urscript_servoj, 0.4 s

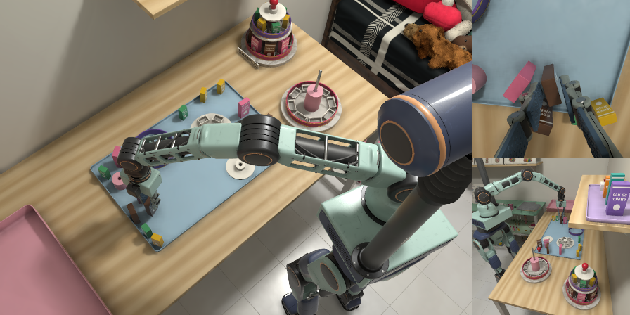R joints -60 70 -7 54 8 56 106, 389 552 83, 0 0 -100, -80 -60 0, 28. Torso joints 441. Base. Camera -231 583 1374, 44 -22 -87, -43 -90 2
servoj([-1.0517, 1.2176, -0.1297, 0.9478, 0.1480, 0.9847, 1.8454])
rq_move(203)
set_torso([0.441])
set_base([0.000, 0.000, 0.0000])

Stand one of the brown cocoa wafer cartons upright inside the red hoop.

servoj([-1.0556, 1.2132, -0.1319, 0.9581, 0.1466, 0.9758, 1.8485])
rq_move(223)
